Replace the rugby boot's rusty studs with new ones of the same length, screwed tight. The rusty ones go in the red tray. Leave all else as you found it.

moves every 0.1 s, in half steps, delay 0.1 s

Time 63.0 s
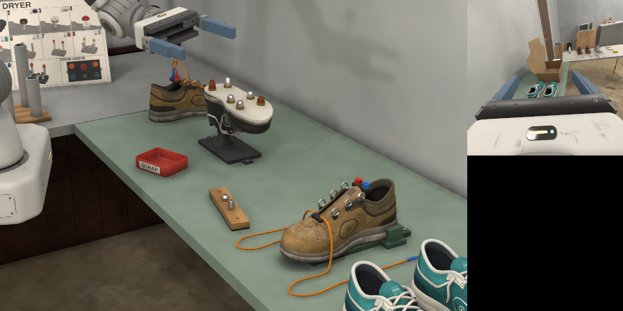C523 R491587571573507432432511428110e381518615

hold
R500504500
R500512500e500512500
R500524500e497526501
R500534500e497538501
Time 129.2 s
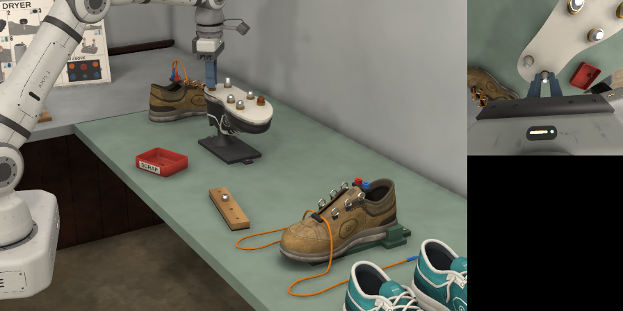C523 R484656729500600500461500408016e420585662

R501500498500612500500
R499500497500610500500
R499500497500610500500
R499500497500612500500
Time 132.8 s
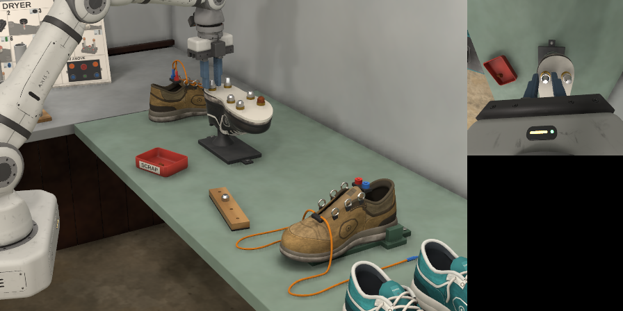C523 R484657729500600500566500575025e420585662

R500500500500390500500
R500498500500388500500
R498498499500388500500
R500500500498390499500
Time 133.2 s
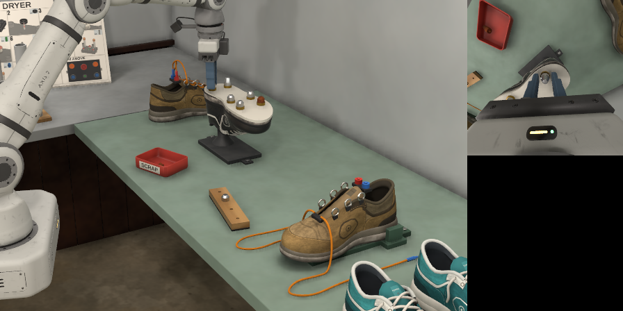C523 R484657729500600500489500599025e420585662

R500500500498390499500
R500500500499388502500
R500500500499388502500
R500500500500388500500
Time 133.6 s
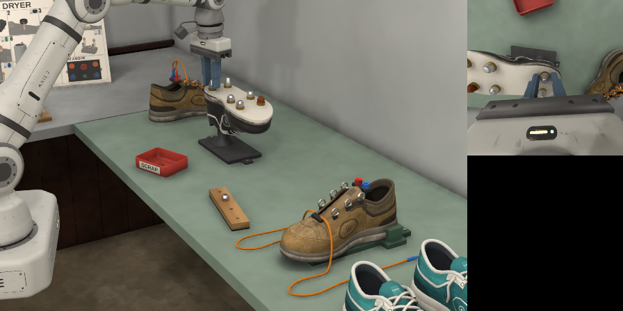C523 R484657729499600500419500559025e420585662

R498500499500388500500
R498498499500390500500
R500500500500390500500
R500500500500388500500
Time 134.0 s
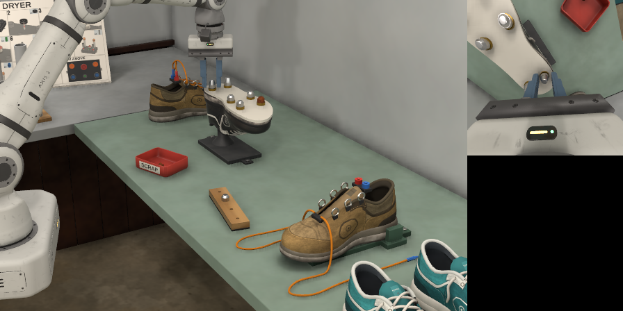C523 R484657729499600500402499480025e420585662

R500500500501388498500
R500498500501390498500
R500498500500390500500
R500500500498388499500
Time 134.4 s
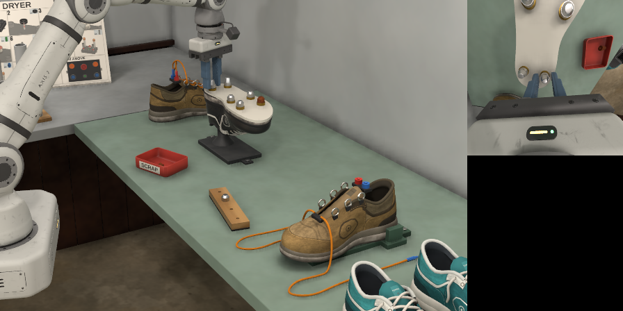C523 R484657729500600500441500420025e420585662

R500500500498388499500
R498498499500390500500
R500500500500400500500
R500500500500416500500
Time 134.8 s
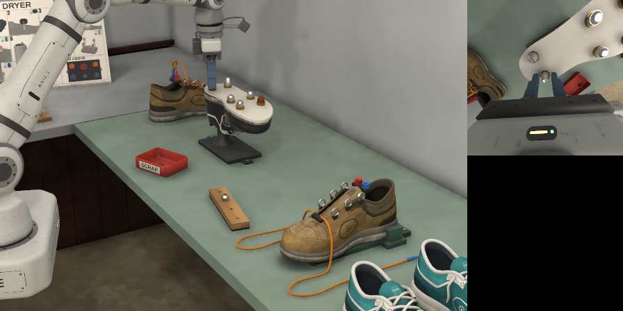C523 R484657729500600500529500404025e420585662

R500500500500448500500
hold
hold
hold
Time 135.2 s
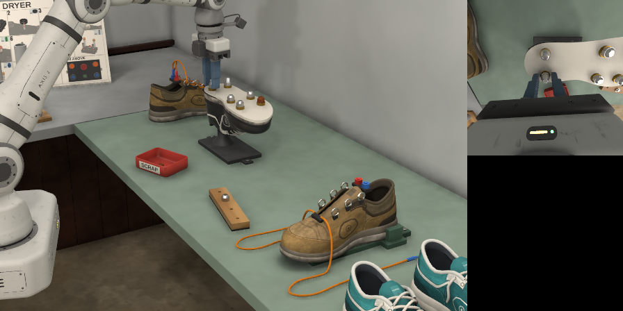C523 R484657729500600500557500418025e420585662

R500498500500516500475
R500498500500538500500
R500498500500570500500
R500500500500596500500
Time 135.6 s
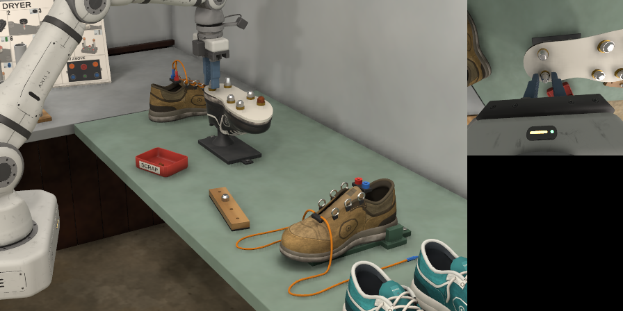C523 R484656729500600500539500408018e420585662

R500500500500608500500
R500500500500612500500
R500500500500612500500
R500500500500612500500
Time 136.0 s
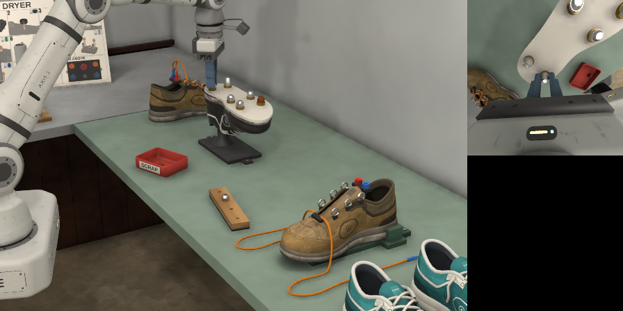C523 R484657729500600500471500404016e420585663

R498500499500612500500
R498500499501610498500
R498500499501610498500
R498500499500612500500
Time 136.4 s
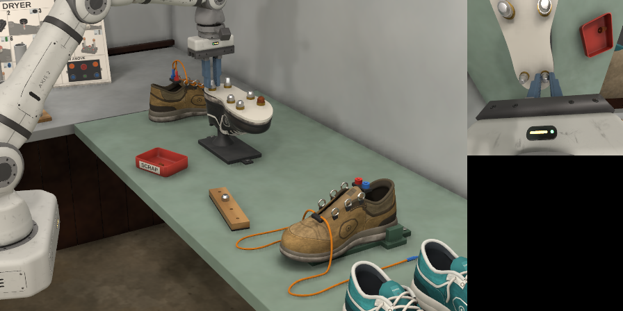C523 R484657729500600500406500467016e420585662

R498500499500612500500
R498500499500612500500
R498500499502610501500
R498500499502610501500
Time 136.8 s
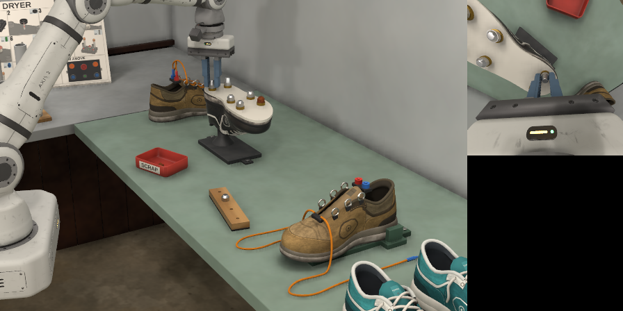C523 R484657729500600500412500548016e420585662

R497500498500612500500
R497500498500612500500
R497500498502612501500
R496500500502612501500
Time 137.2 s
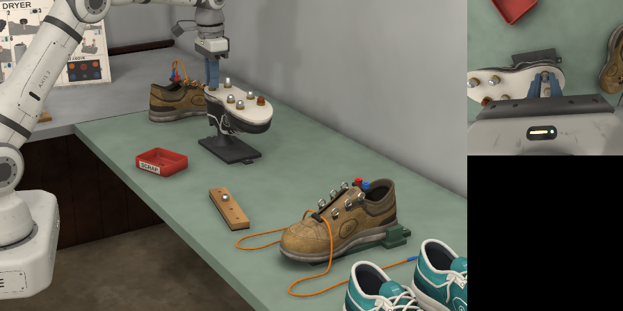C523 R484657729500600500477500597016e420585662

R496500500502610501500
R497500501502610501500
R497500501502612501500
R497500501502612501500
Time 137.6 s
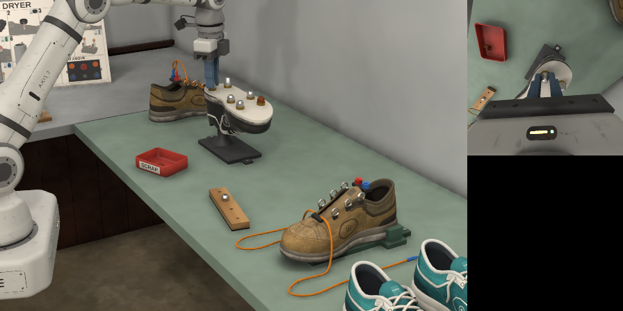C523 R484657729500600500548500588016e420585662

R497500501502610501500
R497500501502610501500
R497500501500612500500
R497500501500610500500
